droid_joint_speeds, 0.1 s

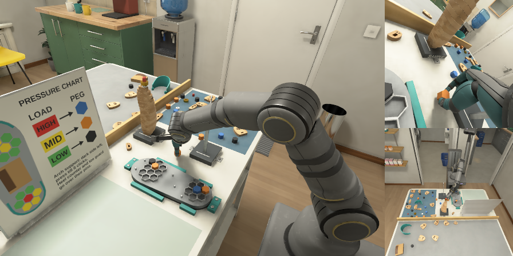R joints -20 33 -29 100 -29 34 82, 540 -116 34, 0 0 -100, 46 -89 0, 8, tips 13 24 104, 13 54 105, 5 37 56. Torso joints 515. Base. Camera 211 438 596, 36 -73 -58, -87 -49 7

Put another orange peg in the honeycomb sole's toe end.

[-0.01, -0.39, 0.18, -0.04, 0.00, 0.11, -0.56, 1.00, 0.000, 0.000, 0.000, 0.000, 0.000, 0.000, 0.000, 0.000, -0.015, 0.000, 0.000, 0.000, 0.00]
